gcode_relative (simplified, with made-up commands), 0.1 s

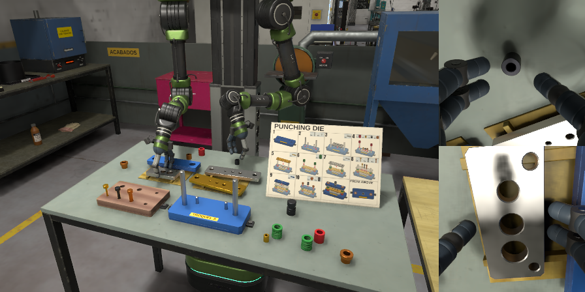R 447 -153 918, -1 -7 -100, -100 5 0, 66, tips 0 -42 146, 12 41 147, -12 41 147. L 249 112 935, -5 -7 -100, 61 79 -9, 40, tips 0 29 146, 12 -28 146, -12 -28 146. Base. Camera 1504 453 1540, -87 -29 -40, -31 95 -2

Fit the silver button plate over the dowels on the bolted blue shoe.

T1 G91 G1 X1.0 Y0.2 Z-1.0 A0.0 B0.0 C0.0 S57.1
T1 M100 (thumb) 0.0 1.5 0.0
T1 M100 (index) 0.0 -1.4 0.0
T1 M100 (middle) 0.0 -1.3 0.0
T2 G91 G1 X0.0 Y0.0 Z0.0 A0.0 B0.0 C0.0 S40.3
